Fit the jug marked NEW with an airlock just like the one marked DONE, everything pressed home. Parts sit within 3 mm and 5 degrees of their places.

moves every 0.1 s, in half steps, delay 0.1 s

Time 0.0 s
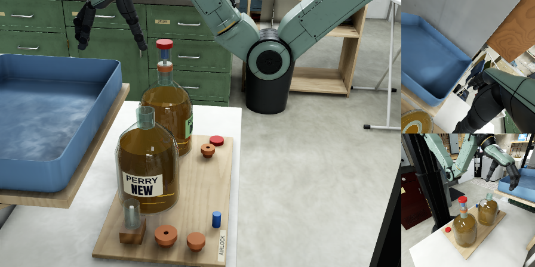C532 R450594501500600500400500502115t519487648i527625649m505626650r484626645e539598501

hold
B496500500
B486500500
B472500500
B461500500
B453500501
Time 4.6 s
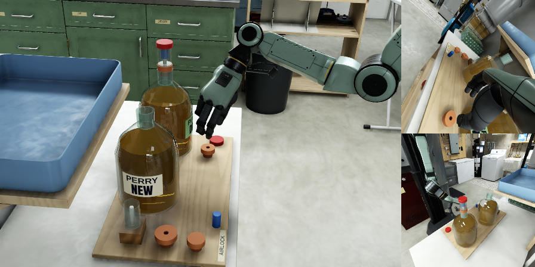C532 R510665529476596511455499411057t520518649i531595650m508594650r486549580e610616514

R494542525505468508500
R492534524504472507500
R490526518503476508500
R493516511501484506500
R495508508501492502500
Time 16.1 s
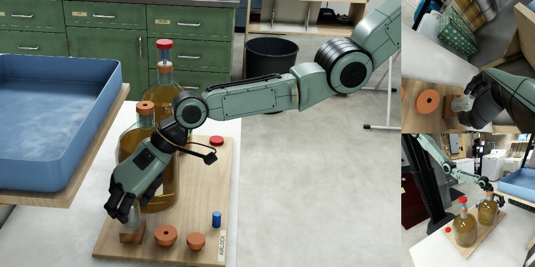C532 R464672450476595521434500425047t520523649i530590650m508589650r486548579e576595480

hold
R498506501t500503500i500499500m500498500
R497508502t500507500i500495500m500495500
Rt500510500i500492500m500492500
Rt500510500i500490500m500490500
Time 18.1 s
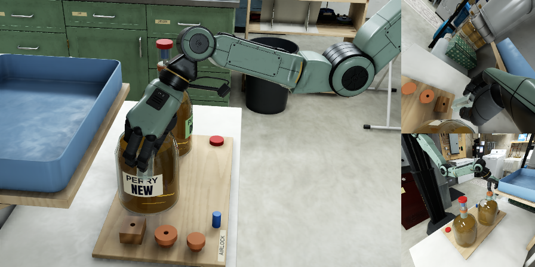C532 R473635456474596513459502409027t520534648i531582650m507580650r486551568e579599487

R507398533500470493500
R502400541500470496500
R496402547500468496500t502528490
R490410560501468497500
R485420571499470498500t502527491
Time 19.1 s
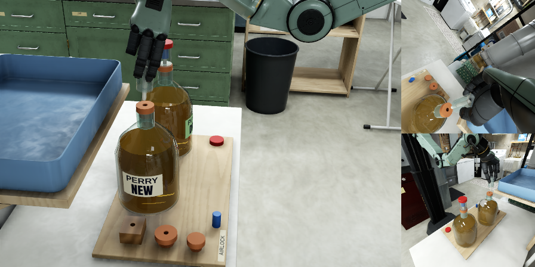C532 R470601483472596499503500400028t520534648i532581650m507580650r486552567e560576505

R499506503
R500504500
hold
Rt503526492m501487495
hold
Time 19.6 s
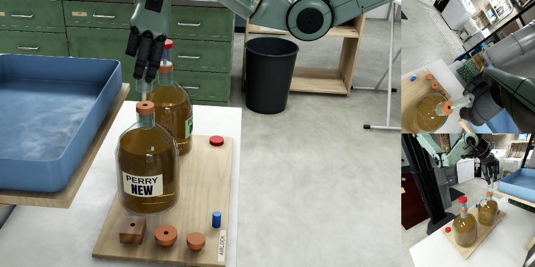C532 R470602484472596499503500400028t520534649i532581650m507580650r486552567e560576505

R500500500500498500500
R498500501499498498500
R497502502499500494500
R495506503496500490500
R492510503495500489500
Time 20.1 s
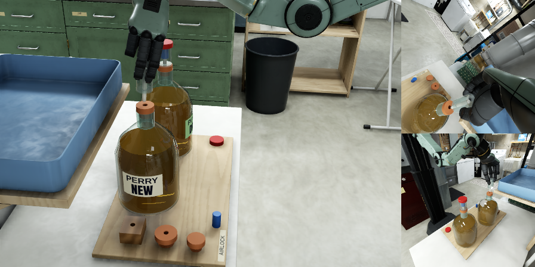C532 R470603484476597497503498400028t520533649i532581650m508580650r486552567e558573506

R494518501
R498526501
R502526499500500500500
R502522499
R500514500
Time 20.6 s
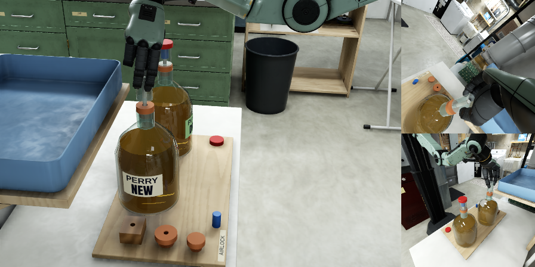C532 R469609484480598496503497400028t520533649i532581650m508580650r486552567e558572506

hold
hold
hold
R500506500
R500516500
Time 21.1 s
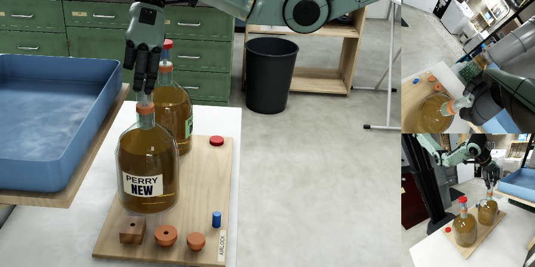C532 R469610484480598496503497400028t520533649i532581650m508580650r486552567e558572506

R500522500
R500524500
R501530502
R501536502t504528490i496484495
R498536501t503530490i497485496m499486495
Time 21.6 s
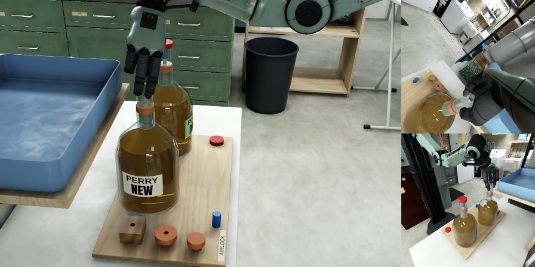C532 R469612484478598496503496400028t519533648i531581650m508580649r486552567e558573506

Rt504532488i497484495m499485494
Rt505538485i497481494m500482493
Rt505539484i497480494m500481493
R498532501t504531490i498484496m500485495
R498524501t501511498i499495499m500495499
R498516501t500499500i499500500m499500500
R498510501i500501500m500501500
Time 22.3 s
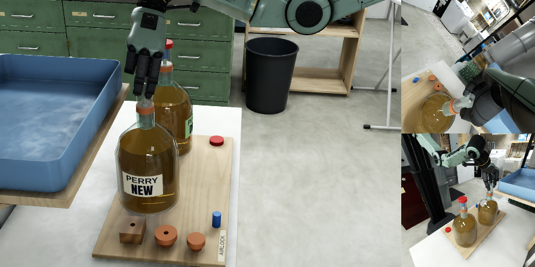C532 R469612484479598496503497400029t518533648i531582650m507581649r486552567e558573506

R498504501t500499500
R498494501i500501500m501500500
R500488500t500498500i500502500m500502500
R500488500t500493500i499506500m500506500r500498503
R500486500t501492500i499506500m501507500r500497507
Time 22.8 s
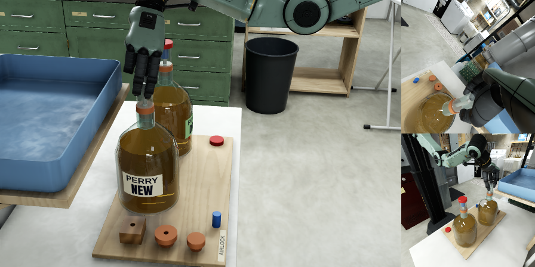C532 R469611484479598496503497400037t518529648i531586650m507585650r486551568e558572506

R500476500t501495500i500503500m501504500r500497508
R503460501500502500500i500499500r500499507
R512450500499506498500m500499500r500500505
R526454496500512496500r500500504
R541480491500520493500
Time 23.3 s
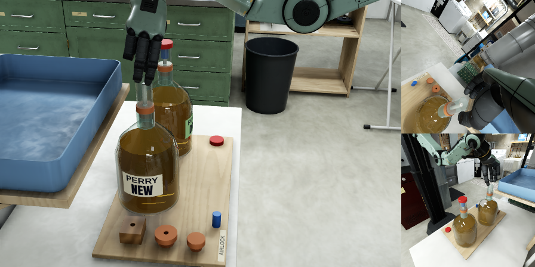C532 R472601484480598497498497400045t519524648i531588650m508588650r486549579e558573506

R553510486499526491500
R557534481499532491500
R557546478497534492500
R555556475497534492500
R551564473499534491500
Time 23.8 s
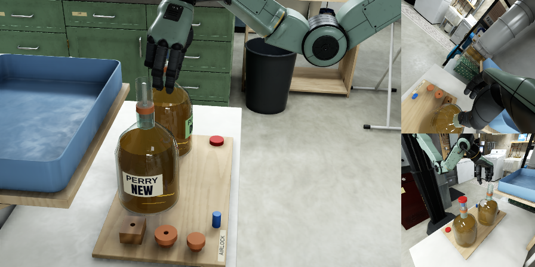C532 R487609479487599501469496405045t519524648i531588650m508588650r486548580e574594502

R547572470499534491500
R544578468499534494500
R539582468499534494500
R538586469499534494500
R535590469498534497500
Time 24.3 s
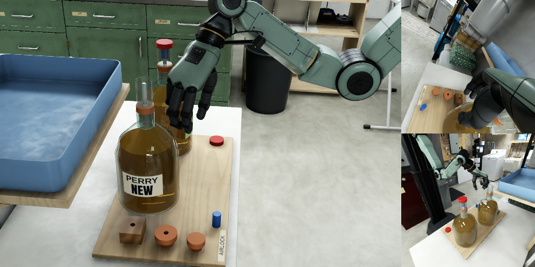C532 R499631471495600502439499421045t519524648i531588650m508588650r486548580e594611496

R532594468498534497500
R531596471498534497500
R530596472499534498500
R526594474499534498500
R526594477499534498500
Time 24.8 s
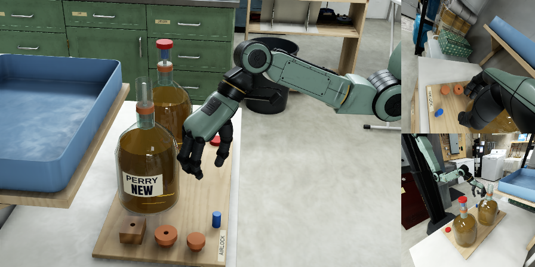C532 R507657463499600502417500445045t519524648i531588650m508588650r486548580e613620491

R524582482497530499500
R521566492497526499500
R515544498498520501500
R510526501498512501500
R507514500500506500500
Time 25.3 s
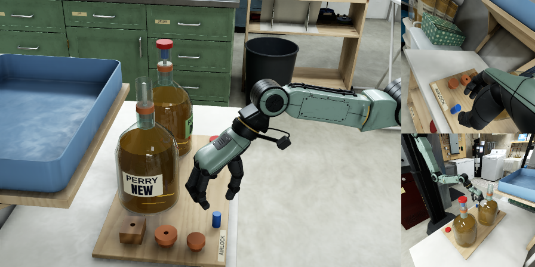C532 R512672460500600500407500464045t519524648i531588650m508588650r486548580e623622491

R502508499
R500504500
hold
hold
hold
R500510500t500502500i500497500m500498500
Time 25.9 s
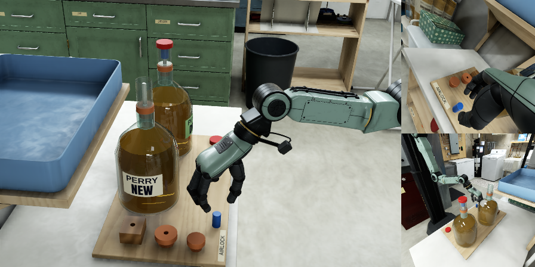C532 R512674460500600500406500465045t519524648i531588650m508588650r486548580e623623491

R502522499t500503500i500498500m500499500
R502530499t501514498i499493499m500494499r500500498
R500534500t500501500i500499500m500499500r501500500
R500528500t500506499i500496499m500496499r500500499
R500518500t499495501i501502501m500501501r500500501
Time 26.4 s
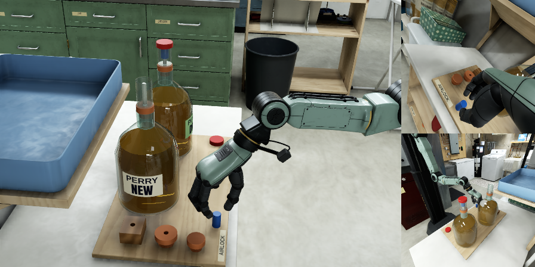C532 R513681460500600500406500465033t520531648i530583650m508584649r487548579e624623491

R500508500t500496501
R500506500
Ri500501500
hold
R500498500
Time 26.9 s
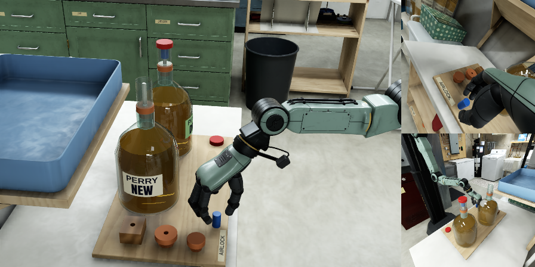C532 R513683460500600500406500465038t519527649i531585650m508585650r487548580e624623491

hold
Rt500503500i500497500m500498500
R499500498t500506500i500494500m500494500
R497500499t500509500i500491500m500491500
R496500500t500510500i500490500m500490500
Rm500494500
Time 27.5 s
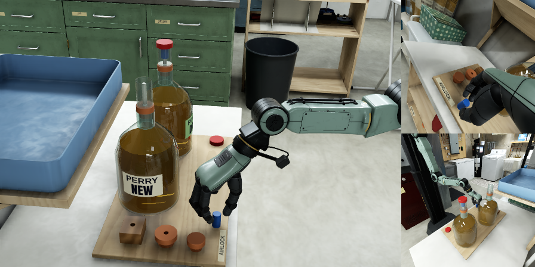C532 R512683460500600500406500465020t520536649i531576650m508575650r487548580e623623491

Ri500494500m500495500
Rt500500499i499498499m500499499
Rt500504499i499497499m500498499r500500499
Rt501507498i499497499m500498499r500500496
Rm500498499
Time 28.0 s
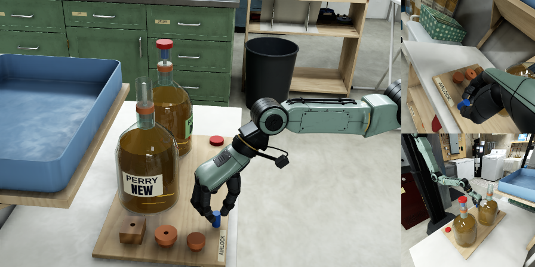C532 R512683460500600500406500465013t520539648i531572650m508571650r487549578e623622491

R500498500t501507498i499495499m500497499r500500496
R500484500500502500500t500507498i499494498m500496498r500500497
R499468498500506500500m500496499r500500497
R494446499499516498500t500508498r500501497
R488428500498526497500t501508498r500501497
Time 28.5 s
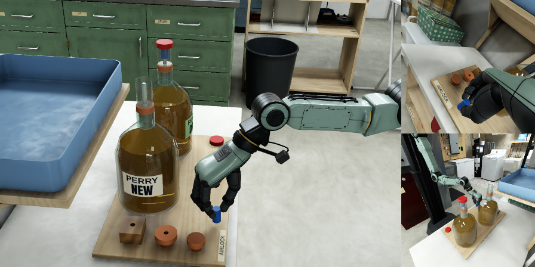C532 R512676460500600500404500471012t519540648i531571650m508570649r487549572e623622490

R480412498498534497500t501509498r500501497
R476406499498536497500t501510497m500496498r500501497
R472400501499536498500t501511497i499494498m500495498
R471398502499536498500t501512497r500501498
R467398504499536498500r500501499
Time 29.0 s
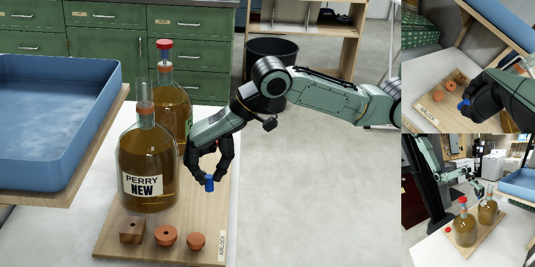C532 R505650460501600497400501504011t519540648i531571650m508570649r487551568e614619486

R464398506499536498500t501511497
R461398510500536500500
R460400511500536500500
R457404515502536499500
R456406520503536501500
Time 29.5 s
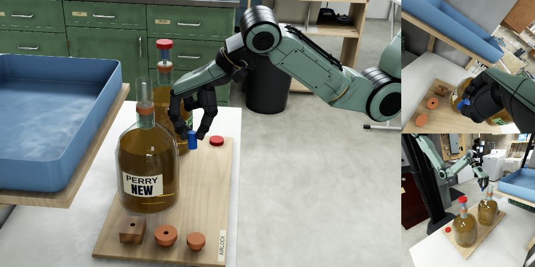C532 R495623463500600496407501537011t519540648i531571650m508570649r487551568e595610479

R454410524503536501500
R453416527502536499500
R451424531503536501500
R450432536503536501500
R448440542504536500500
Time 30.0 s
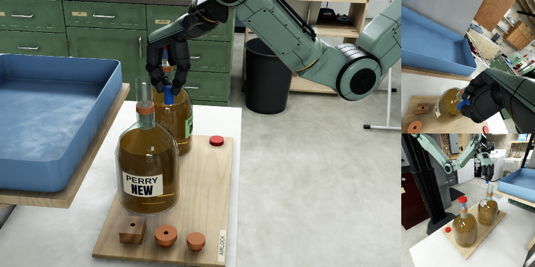C532 R481601471498600497425501567011t519540648i531571650m508570649r487551568e575593475

R450452545503536498500
R455470545502532499500
R461486543502526499500
R474500533502518499500
R486508518503510501500
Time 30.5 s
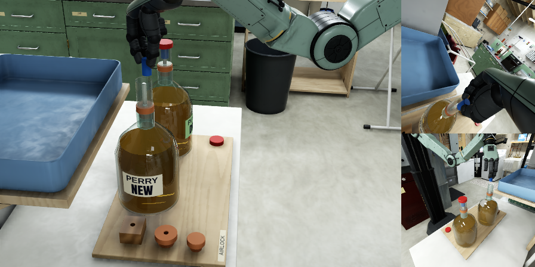C532 R470594483500600499446501584011t519540648i531571650m508570649r487551568e563579476

R495510508t501509498i499495499
R498508501t501507498i500496499m500496498
R500504500
hold
hold
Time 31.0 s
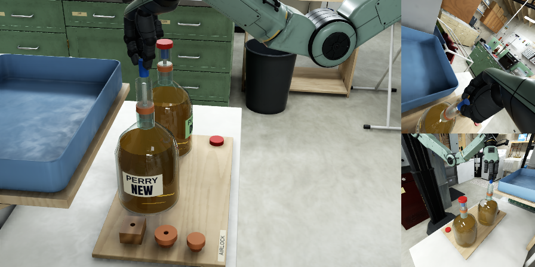C532 R469596484500600500448500585011t520540648i531571650m508570649r487551568e563579476

R501502497503502501500
R500506496507502503500
R500516496508500505500
R500526496508498505500
R501528497
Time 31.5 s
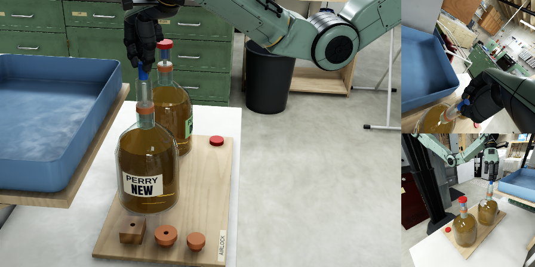C532 R469599483497600505448494585011t520540648i531571650m508570649r487551568e565582475

R500524500
R500512500
R500504500
hold
hold
Rt500504499i499498499m500498499
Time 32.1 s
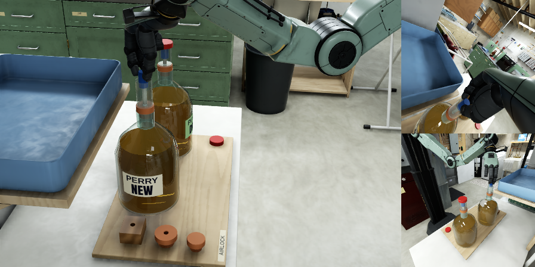C532 R469602483497600506448493585011t520540648i531571650m508570649r487551568e566583475

Rt500501500i500499500m500499500
Rt500499500i500501500m500501500
hold
Rt500499500i500501500m500501500
Rt500499500i500502500m500502500
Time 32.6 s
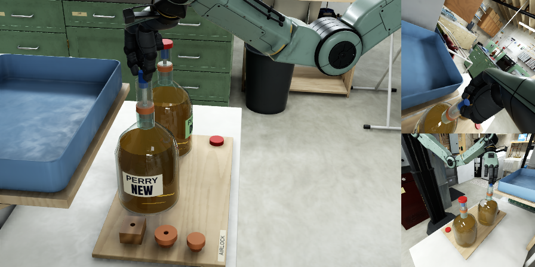C532 R469602483497600506448493585015t520538649i532573650m508572649r487551568e566583475

Rt500495500i500506500m500506500r500500501
Rt500493500i500508500m500509500r500498506
Rt500495500i499506500m500507500r500499506
Rr500499507
Rr500499506
